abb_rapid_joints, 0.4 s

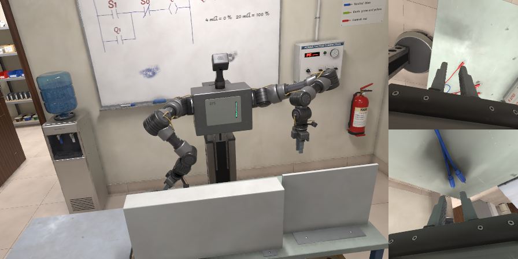R joints 102 21 -145 112 -73 10 -65, 375 -383 59, -34 -50 -80, 83 -56 0, 28. L joints 126 55 -123 131 -75 13 72, 400 360 211, 0 0 -100, 100 0 0, 24. Torso joints 738. Base. Camera 1724 -261 960, -92 4 -39, 8 99 -9
T_ROB_R: MoveAbsJ [101.8,21.4,-144.5,112.1,-72.6,10.4,-65.4], vmax, fine, tool0;
T_ROB_R: g_MoveTo 27.8;
T_ROB_L: MoveAbsJ [125.6,54.9,-123.2,131.3,-74.8,12.9,72.3], vmax, fine, tool0;
T_ROB_L: g_MoveTo 24.5;
Set_torso [737.7];
Set_base [0.0,0.0,0.0];

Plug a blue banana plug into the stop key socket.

T_ROB_R: MoveAbsJ [101.3,22.6,-145.2,112.5,-72.2,9.1,-65.4], vmax, fine, tool0;
T_ROB_R: g_MoveTo 20.8;
T_ROB_L: MoveAbsJ [125.5,54.9,-123.1,131.3,-74.8,12.9,72.4], vmax, fine, tool0;
